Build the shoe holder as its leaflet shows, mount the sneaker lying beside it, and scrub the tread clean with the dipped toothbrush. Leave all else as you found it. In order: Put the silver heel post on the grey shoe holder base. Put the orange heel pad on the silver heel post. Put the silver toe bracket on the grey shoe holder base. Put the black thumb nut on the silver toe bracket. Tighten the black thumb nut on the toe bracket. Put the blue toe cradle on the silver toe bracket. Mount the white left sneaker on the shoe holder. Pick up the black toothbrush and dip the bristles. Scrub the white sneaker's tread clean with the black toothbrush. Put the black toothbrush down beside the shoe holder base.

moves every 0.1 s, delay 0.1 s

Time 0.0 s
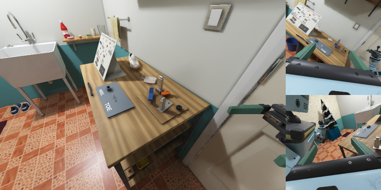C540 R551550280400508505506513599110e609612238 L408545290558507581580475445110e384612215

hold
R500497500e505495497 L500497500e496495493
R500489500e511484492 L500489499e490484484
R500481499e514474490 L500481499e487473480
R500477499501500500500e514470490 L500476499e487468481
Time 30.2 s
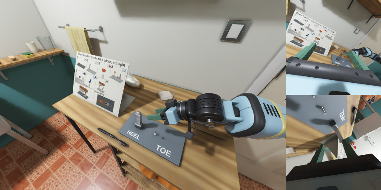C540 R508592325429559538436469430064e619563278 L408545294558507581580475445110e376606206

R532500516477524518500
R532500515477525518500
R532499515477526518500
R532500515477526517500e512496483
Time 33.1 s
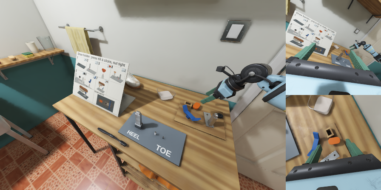C540 R581596355464587533567500575078e630559266 L408545294558507581580475445110e375605206

R496529504
R495530505500501501500
R496526505500501501500
R496519504
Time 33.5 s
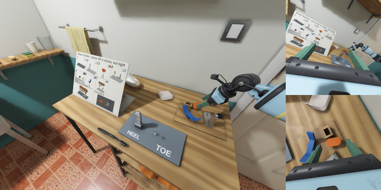C540 R579607356464587534568500573078e628563266 L408545294558507581580475445110e375605206

R496515504
R495512505
R496511504
R498506502
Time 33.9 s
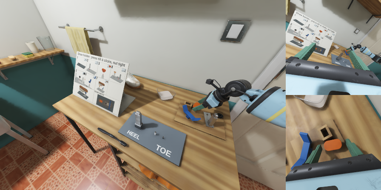C540 R577614358463587534568500573078e627566268 L408545294558507581580475445110e375605206

R499502501
hold
R500499500500501500460
R500499500500501500460
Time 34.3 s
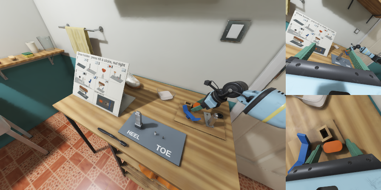C540 R576616359464587534569500573078e626567268 L408545294558507581580475445110e375605206

R500500500500500500460
R500500500500500500460
R500500500500500500490
R500500500500500500490
R500500500500500500490
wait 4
R500492500
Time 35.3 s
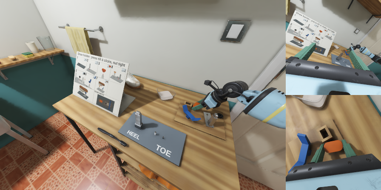C540 R576616359464587534569500572055e626567268 L408545294558507581580475445110e375605206

R499484499
R495477497500502500500
R487475494500505500500
R475475489500510500500
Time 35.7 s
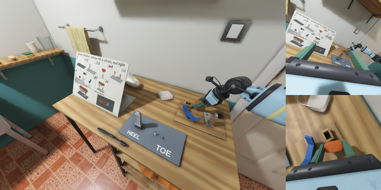C540 R575608358465587535571500571055e627565268 L408545294558507581580475445110e375605206

R464478484500514500500e499492504
R459481482500516500500e495493509
R457482481499517501500
R457484480499518501500
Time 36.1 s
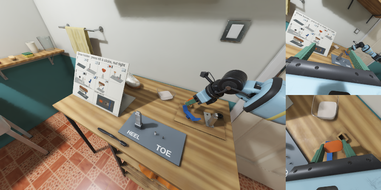C540 R559599351473587543584499554055e626561270 L408545294558507581580475445110e375605206

R457485480499518500500
R456486480499518500500
R456486480499519500500
R456487479500519500500
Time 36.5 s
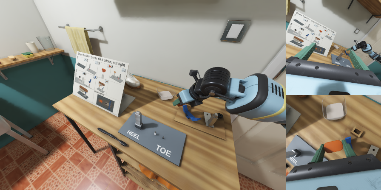C540 R541592343485587548595500530055e617562280 L408545294558507581580475445110e375605206

R456488479500518500500
R457488479499518500500e453494530
R456489479499518501500e451480528
R456490479500519500500e450468525
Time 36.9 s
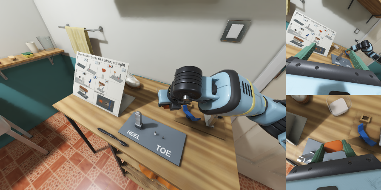C540 R522587333499587550600500502055e598561294 L408545294558507581580475445110e375605206

R456490478500519500500e446462521
R455491478499519501500e444459515
R456493478499518501500e444461509
R458494478500518500500e443462503
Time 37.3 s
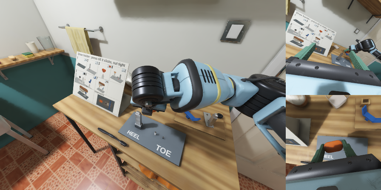C540 R502583324513587548597500474055e575546303 L408545294558507581580475445110e376606206

R462497480500516500500e447464497 Le500500500
R470496485500512501500e459469493
R481498490499508501500e475480494
R491501495499504501500e487493497
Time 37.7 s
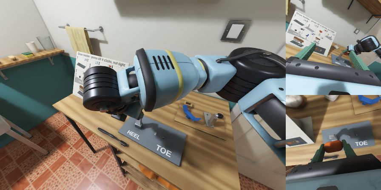C540 R488581317523586545589500454055e553530302 L408545294558507581580475445110e375605206

Re497497499
hold
hold
hold
R503501505e502495499
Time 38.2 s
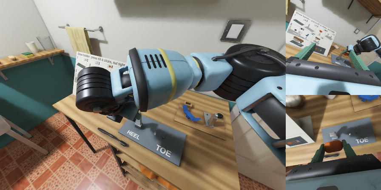C540 R486581316523587544588500452055e550528302 L408545294558507581580475445110e375606206

R506502511e506493499
R510502517e509492499
R512503521500499499500e513495500
R512503520
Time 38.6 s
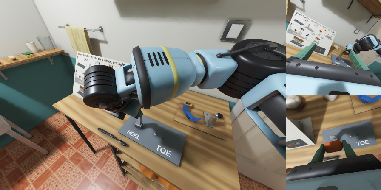C540 R489582320524587544588500453055e553525301 L408545294558507581580475445110e375605206

R509504516
R505507509
R502508503
hold
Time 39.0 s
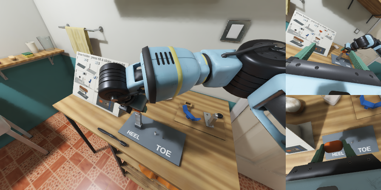C540 R492584327524587544588499453055e556526302 L408545294558507581580475445110e376606206

hold
hold
R500502500
R500505500
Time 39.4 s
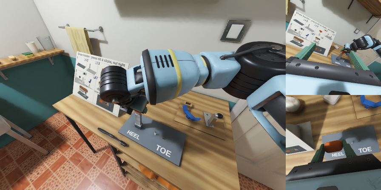C540 R493585327524586544588499453055e556527302 L408545294558507581580475445110e376606206

R500506500
R500506500
R500508501
R500507501
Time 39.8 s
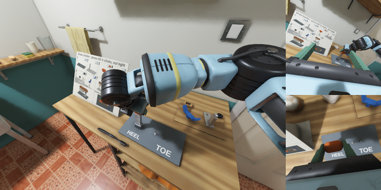C540 R493588327524587544588499453055e556528302 L408545294558507581580475445110e376606206

R500507501
R500507501
R501510501
R501512501
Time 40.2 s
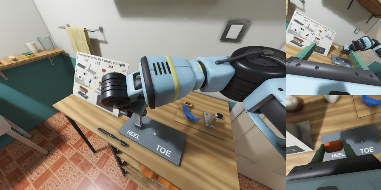C540 R492589327524586545588499453055e556529303 L408545294558507581580475445110e375606206

R501513501
hold
R500513501
R500514501
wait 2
R500499501
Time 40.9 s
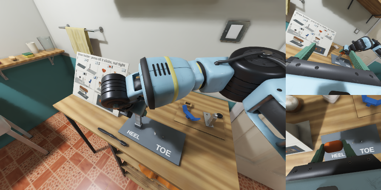C540 R492589327525586545588499453055e555530303 L408545294558507581580475445110e375606207

R501498501
hold
hold
hold
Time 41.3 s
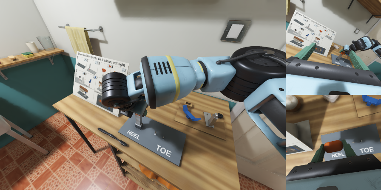C540 R493589327524586544588499453055e556529302 L408545294558507581580475445110e376606206

hold
R500500500
hold
hold
hold
R500500500500500500518
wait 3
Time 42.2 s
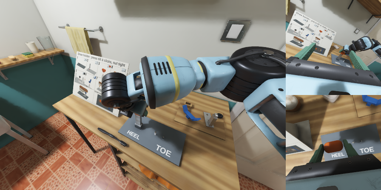C540 R492589327524586544588499453069e556530302 L408545294558507581580475445110e376606206

R500497499
R499489498
R499479496500500500473
R501470492
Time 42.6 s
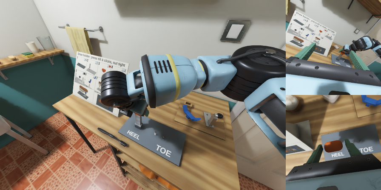C540 R492587326524586544588499453073e556528302 L408545294558507581580475445110e376606206

R510468491500499500500e511471492
R527478494500498500500e529471491
R543489498500497500500
R550497501499497500500
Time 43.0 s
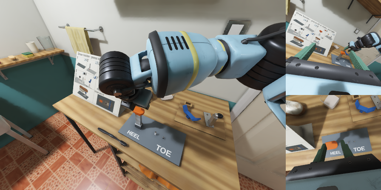C540 R498575324523586545589500455046e562518299 L408545294558507581580475445110e376606206

R551501502499497501500
R552505502500497500500
R552507502500497500500e553506484
R551507501500497500500
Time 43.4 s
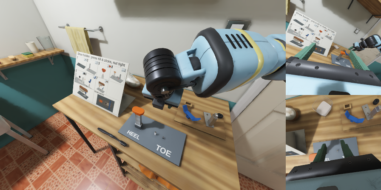C540 R520575324520587546591500459046e586519296 L408545294558507581580475445110e375606206

R551507501500498500500
R551510502500498500500
R551510502500497499500
R551511502500497499500
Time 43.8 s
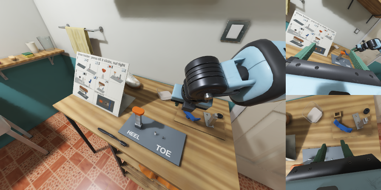C540 R542579325518587547593501463046e608525286 L408545294558507581580475445110e376606206

R550512502500497500500
R550513501500497500500
R549514501500497500500
R546515502500498500500
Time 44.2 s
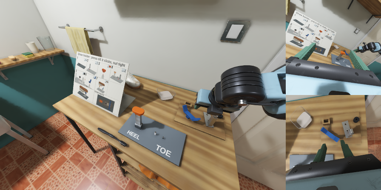C540 R564584325516587547595500468046e627533270 L408545294558507581580475445110e376606206

R539515501500498500500
R528511501
R518507501501499500500
hold
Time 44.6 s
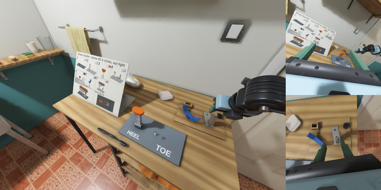C540 R580590326514587547596500471046e636541255 L408545294558507581580475445110e376606206

hold
hold
hold
hold
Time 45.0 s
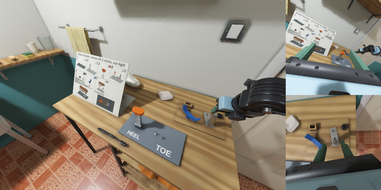C540 R583591326514587548596501471046e637541253 L408545294558507581580475445110e376606206

R501506501
R502513502
R502522504
R502528505499500499500e499504506
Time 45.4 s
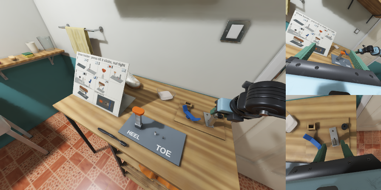C540 R583595326514587548596501471046e637542253 L408545294558507581580475445110e376606206

R503528505e497502507
R502522506
R502517506
R502515506
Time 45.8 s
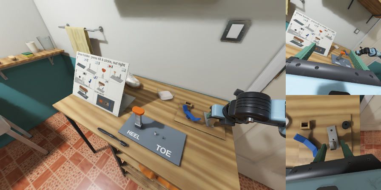C540 R584605329515587547596499471046e636543256 L408545294558507581580475445110e375605206

R502512506
R501510505
R501505503
R501502501
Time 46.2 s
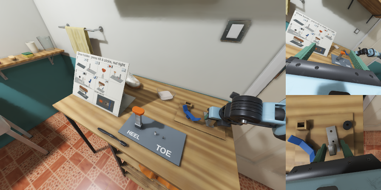C540 R585610331515587547596499471046e635545257 L408545294558507581580475445110e375605206

hold
R500500500500501500460
R500500500500501500460
R500500500500500500460
hold
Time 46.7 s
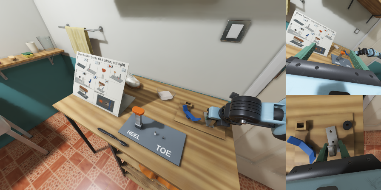C540 R585610331515587547595499470026e635545258 L408545294558507581580475445110e375605206

hold
hold
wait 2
R500492500
R500484500
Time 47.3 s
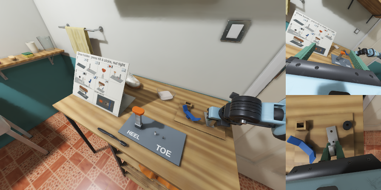C540 R585610331515587547596499471016e635545258 L408545294558507581580475445110e375605206

R499475500
R498470499500499500500
R494469497500495500500
R487473494500491500500
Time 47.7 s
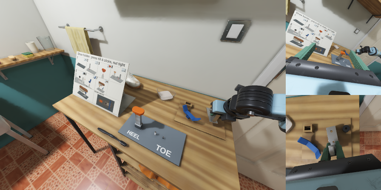C540 R584599331514587547596500472016e636543256 L408545294558507581580475445110e375605206

R477480490500484500500e501493496
R468487487501477500500e500493497
R462493484501473500500
R460497482500472500500
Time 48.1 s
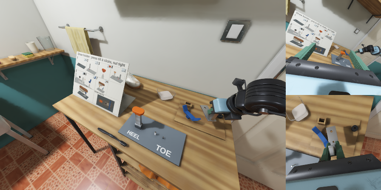C540 R573592326501587550600499499016e636540255 L408545294558507581580475445110e376606206

R459499482500471500500
R459502482500471500500
R459503481500471500500
R459505480500471500500
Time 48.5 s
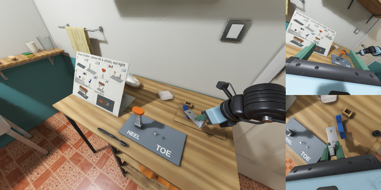C540 R555592318480587545591499541016e635540257 L408545294558507581580475445110e375606206

R460507480500471500500e491496515
R461508481500472500500e490496518
R465509482500475500500e489497518
R470511484500478501500
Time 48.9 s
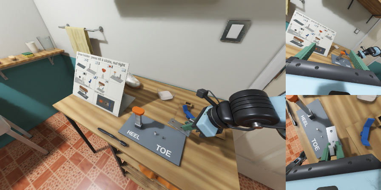C540 R538595310463587533566499576016e631539264 L408545294558507581580475445110e375606206

R479509489500484500500
R487505493500490500500
R494502497500495500500
hold
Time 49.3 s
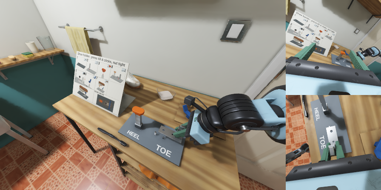C540 R530598305457587524548500588016e627539270 L408545294558507581580475445110e375605206

R500500500
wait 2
R494502502
R488504504499500500500
R484506505
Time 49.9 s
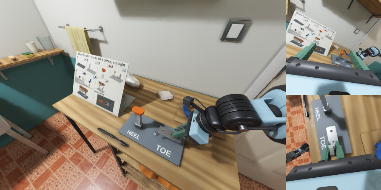C540 R529599305457587524547500588016e626539271 L408545294558507581580475445110e375605206

R483507505499501500500
R489508504
R496508501500500500500
R500505500
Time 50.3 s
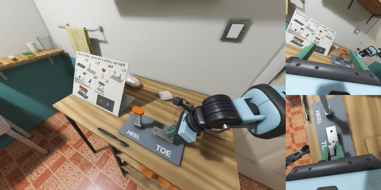C540 R523602307457588523548501588016e621540278 L408545294558507581580475445110e375605206

R500502500
hold
hold
hold
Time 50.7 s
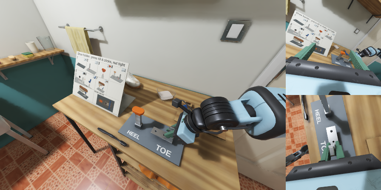C540 R522603308457587523548501588016e620540278 L408545294558507581580475445110e375605206

R500501500
R500503500
R500505500
R500506500e499499501
R500505500
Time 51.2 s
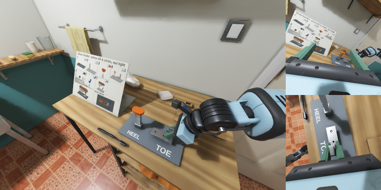C540 R522605307457587523548501588016e620541279 L408545294558507581580475445110e375605206

R501505500
R501506500
R500505500
R500505500
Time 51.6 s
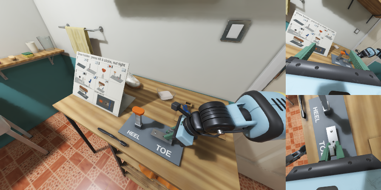C540 R523608308457587523548501588016e620542279 L408545294558507581580475445110e375605206

R500505500
R501505500
R501504500
hold
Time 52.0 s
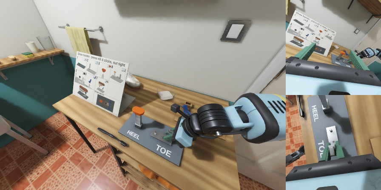C540 R522610308457587523548501588016e620543279 L408545294558507581580475445110e375605206

R500500500500500500500
hold
R500500500500500499500
hold
hold
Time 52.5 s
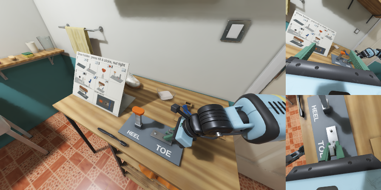C540 R522610308457587523548500588016e620543279 L408545294558507581580475445110e375605206

hold
R500500500500500500516
hold
R500500500499500499500
hold
